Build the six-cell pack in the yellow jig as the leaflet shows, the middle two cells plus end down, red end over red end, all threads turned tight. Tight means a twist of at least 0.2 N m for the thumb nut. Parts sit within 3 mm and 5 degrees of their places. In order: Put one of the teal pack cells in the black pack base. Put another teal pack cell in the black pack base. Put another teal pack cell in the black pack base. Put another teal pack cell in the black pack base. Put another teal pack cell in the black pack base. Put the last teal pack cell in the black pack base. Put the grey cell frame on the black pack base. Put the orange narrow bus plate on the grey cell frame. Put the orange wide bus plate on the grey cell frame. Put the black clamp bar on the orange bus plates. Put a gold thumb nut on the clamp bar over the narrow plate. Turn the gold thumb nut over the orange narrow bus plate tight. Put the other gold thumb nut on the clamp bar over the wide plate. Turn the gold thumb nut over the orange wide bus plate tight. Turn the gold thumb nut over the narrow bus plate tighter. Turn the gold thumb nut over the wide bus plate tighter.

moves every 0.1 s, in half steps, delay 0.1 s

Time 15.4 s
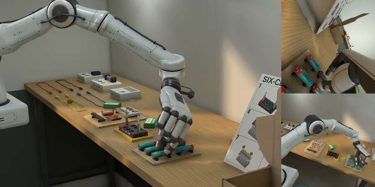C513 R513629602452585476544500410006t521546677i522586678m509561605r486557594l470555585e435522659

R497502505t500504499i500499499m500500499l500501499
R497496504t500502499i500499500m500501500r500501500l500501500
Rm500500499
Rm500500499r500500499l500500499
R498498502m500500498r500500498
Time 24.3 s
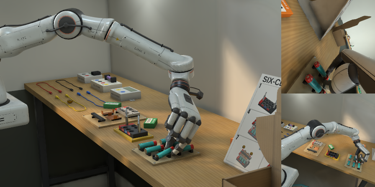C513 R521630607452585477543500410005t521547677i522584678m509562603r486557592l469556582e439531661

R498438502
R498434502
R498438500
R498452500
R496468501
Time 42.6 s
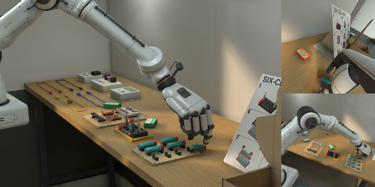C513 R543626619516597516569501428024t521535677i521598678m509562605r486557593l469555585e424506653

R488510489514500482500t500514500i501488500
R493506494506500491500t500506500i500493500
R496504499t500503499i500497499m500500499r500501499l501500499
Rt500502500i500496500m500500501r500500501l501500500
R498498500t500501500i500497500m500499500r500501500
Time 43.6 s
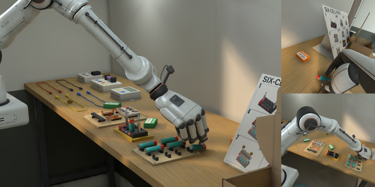C513 R542628618526593525569500428007t522546677i522586678m509562605r486557593l470555585e422505649

R508482510486504519500t500493500
R512486513481504525500
R516490513478506526500
R515496515478506528500
R513498515476506528500
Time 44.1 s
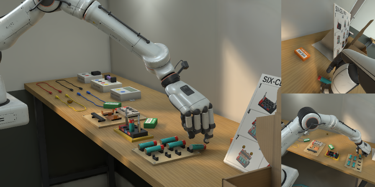C513 R544625620507599509565503424024t521535677i521599678m509562606r486557594l470555585e426508655

R513498517476506528500
R515500517476506528500
R513502515476506526500
R511502515479504522500
R507502514484504519500
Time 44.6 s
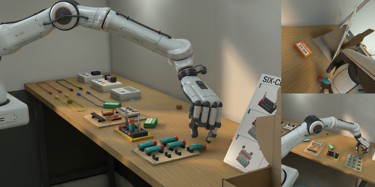C513 R547625622482598489560502420024t521535677i521599678m509562606r486557594l470555585e436524663

R504502509487502514500
R501502506492502509500
R498498502497500504500
hold
hold
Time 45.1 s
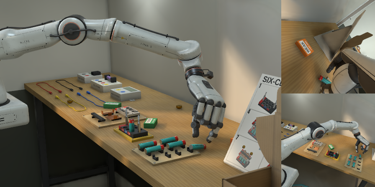C513 R548626623474595482558501419024t521535677i521599678m509562606r486557594l470555585e441538666

hold
R499512504
R499526504t500504500i500496500
R499534504t500510500i500490500
R500526502t500513500i501487500
R498514502t500503499i500496499m500500499r500500499l500500499
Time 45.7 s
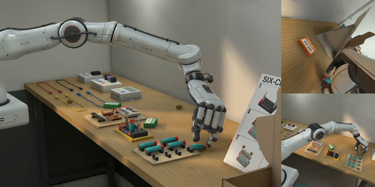C513 R548630624474595482559501419018t521539677i521595679m509562606r486557594l470555585e442541666

R498502500t500503499i500497499m500500498r500500498l500500498
Rt500502499i500498499m500500497r500500497l501500497
Rt500503500m500500497
Ri500498501m500500502r500500502l500500502
Rt500502501i500498501
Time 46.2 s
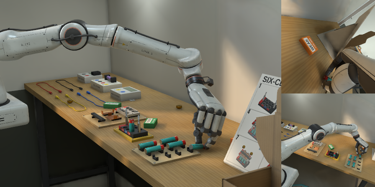C513 R548633624474595482559501419006t522547676i522586677m509562603r486557591l470555583e442542666

Rt499503500i500496500l500500502
Rt500504500i501494500
Rt500501499i500498499
Rt500501499i500498499m500500498r500500498l501500498
Rm500500497r500500497
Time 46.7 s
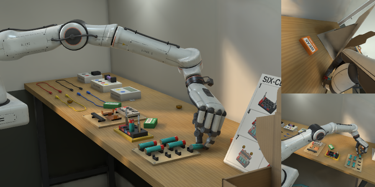C513 R548633624474595482559501419002t521548677i522583679m509562606r486557594l470555585e442542666

Rt500502500m500500497l500501497
R498498502m500500498
hold
hold
Ri500499500r500500499
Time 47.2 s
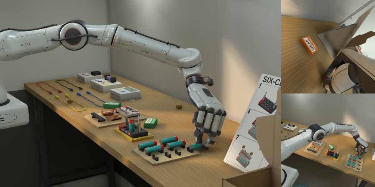C513 R548633624474595482559501419003t521548677i522583678m509562602r486557591l470556582e442542666

Rt500501500r500500499
Rt500499500i500501500r500500501
Rt500498500r500500501
Rt500497500i500502500
Rt500497500i499503500
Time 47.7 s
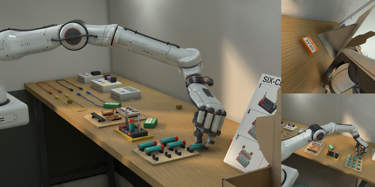C513 R548633624474595482559501419004t521547677i522583678m509562602r486557591l470556582e442542666

hold
Ri499503500m500500501r500500501l500500501
Rt501500500i500502500m500500502r500500502l500499502
R498498500i500502500m499500503
R496500501t500501500l501500502
R496504501r499500501l501500501
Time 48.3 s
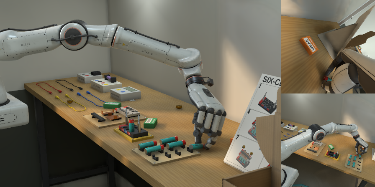C513 R549633624474595482559501419009t521544677i522587678m509562604r486557593l469556583e442542666

R498504502
R498502502
hold
Rt500504500i500498500
Rt500506500i500496500
Ri500495500
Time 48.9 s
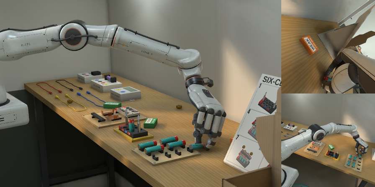C513 R548633624474595482559500419008t521546677i522587678m509562605r486557594l470556584e442542666

Rt501506500i501494500
Rt501502499i501497499m500500499r500500499
Rm500500498r500501498l500500498
Rm500500497r500501497
Rt500502499
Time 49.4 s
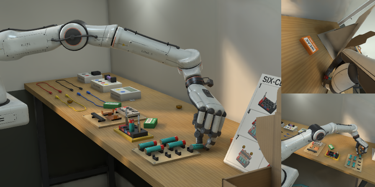C513 R549633624474595481559500419003t521549677i522586679m509562605r486557593l470556584e442542666

hold
R495504503
hold
hold
R496500501
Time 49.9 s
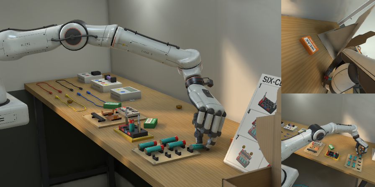C513 R548633624474595481559500419004t521549676i522586678m509563603r486558591l469556582e442542666

R496498501
Rm500499498r500500499l501500499
hold
hold
R498484502
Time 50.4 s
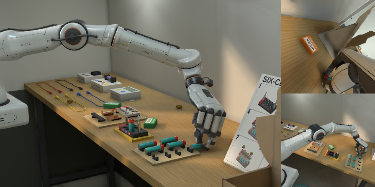C513 R548633624474595482559500419003t521549676i523586678m509562601r486558590l470556582e442542666

R498468502
R498446502
R496434499
R496430499
R496436499t500501500
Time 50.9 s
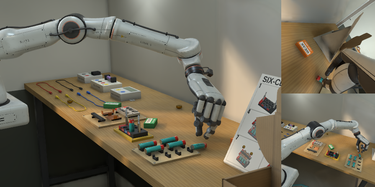C513 R548622624474595482559500419001t521550676i523583678m509562601r486557590l470556581e441537666

R498450502
R498466502t500502501i500497501m500500505r500500504l500500503
R496482501t500503501
Rt500504500i500495500
R498498500t500505500i501493500
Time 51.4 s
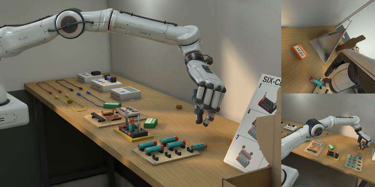C513 R548613624474595482559501419000t522552677i523581679m509561605r486557593l470556584e439532666

R498498500t500505500
Rt500505500i501495499
Rt500503499i500495498m500500499r500500499l501500499
Ri500496499m500500498r500500498
Rl500500498
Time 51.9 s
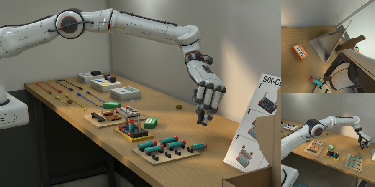C513 R548613624474595482559501419000t522557677i523575679m509562605r486557593l470556584e439532666

R496502499500498498500t500500499i500499500l500500499
R495508497503498496500t500490500i499511501r500500501l500500501
R491512496503498495500t500483500i499514499m500500501
R491514496503496495500t500480500i499518499m500500502r500500502
R489516494505494495500i499515498
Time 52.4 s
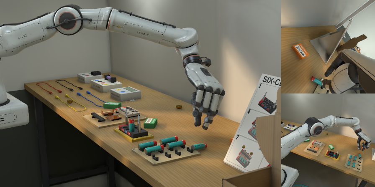C513 R547615623476596483560500420007t521544677i523584680m509562604r486557593l469556584e438529666

R487524493506494493500i499512500
R488528491506494491500i499506500
R487528493506494489500
R487522493506494491500
R489514496506496493500
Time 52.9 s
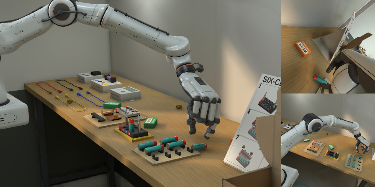C513 R545623621484598487565500424024t521534676i522598678m509562606r486557594l469556584e435521663

R492510498503496495500
R492512498503496496500
R495508497503498496500
R496500497
hold
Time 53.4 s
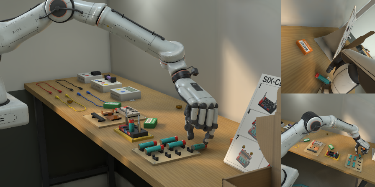C513 R544626621488599489567500426024t521534676i522598678m509562606r486557594l469556584e433517661

R496498501
hold
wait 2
R498496500
R498496498
hold
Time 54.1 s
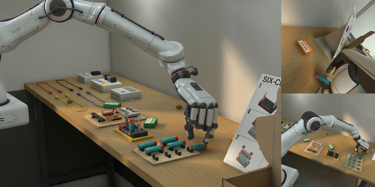C513 R544626621488599489567500426024t521534676i522598678m509562606r486557594l469556584e432517661

hold
hold
R498510502
R497524504498498500500t500503500i500497500
R497532504t500509500i500491500
R498526502t500512500i500487500
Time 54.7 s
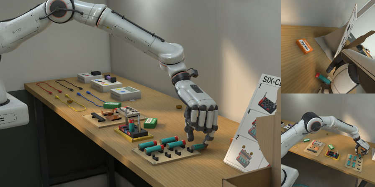C513 R544629621488599489567500426023t521535676i522597678m509562606r486557594l469556584e433518661

R498516500t500511500i500494500
R498502500500500500500t500503500i500494500
Rt500503500
Ri501495499m500500499r500500499
Rt500506498i501492497m500500496r500500496l501500497
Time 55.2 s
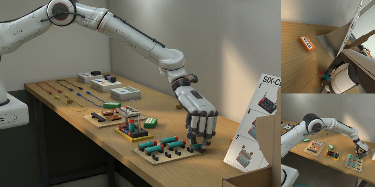C513 R544633621488599489568500426005t521547677i522585679m509562606r486557594l469556584e434520661

Rt501509497i502489496m500499495l501501496
Rt501510497i501491497m500500495r500500496
Ri501492498m500500495r500500496l501501496
Rm500500496r500500496
Rm500500496r500501496l501501497
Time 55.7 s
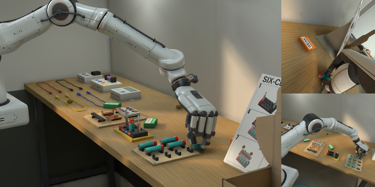C513 R544633621488599489568500426003t521548676i523582678m509562600r486557589l470557580e434520661

Rm500500496r500501496l500501497
Rm500500496r500501496l500501497
Rm500500496r499501496l500501497
Rm500500496l500501497
R498482500m500501496r499502498
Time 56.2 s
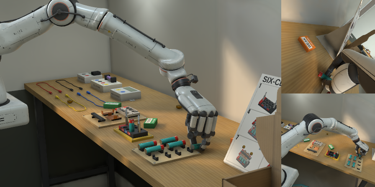C513 R544633621488599489568500426003t521548676i522583678m509562593r486558582l470558574e434520661

R496470499500502498500
R486466491503510495500
R471476482506518491500m500501499r500502499
R463486472506522489500
R459492471508524489500
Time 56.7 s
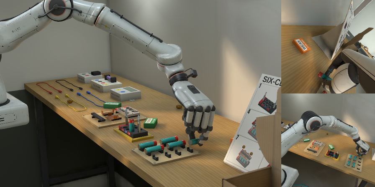C513 R541628619491599492562499422004t521548676i522583678m509564589r486560580l469559572e431515660

R461496473508524489500
R466496477508520491500
R477498485505514495500
R484498490503510496500
hold
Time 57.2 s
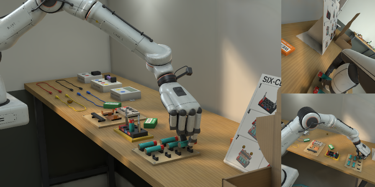C513 R533627613499600499546500411004t521548676i522583678m509564589r486561580l469559572e427509657

R494496499500502500500
R498496500
hold
hold
R498504500500500498500
R498512498501502496500
